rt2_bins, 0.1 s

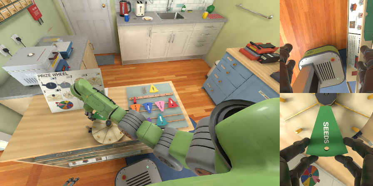R 518 153 954, -1 -1 -100, -58 81 0, 61, tips 19 -38 146, 18 39 146, -18 25 145, -18 -25 146. L 164 428 685, 0 0 -100, 95 -30 0, 126, tips 18 74 147, 18 -74 147, -18 -74 147, -18 74 147. Base. Head -20 52. Camera 104 12 1612, 58 -23 -79, -34 -94 2

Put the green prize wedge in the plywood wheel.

0 128 128 127 128 128 128 161 128 128 128 128 128 128 128 128 128 128 128 128 128 128 128 128 128 128 0 128 128 128 128 128 128 128 128 128 128 128 128 128 128 128 128 128
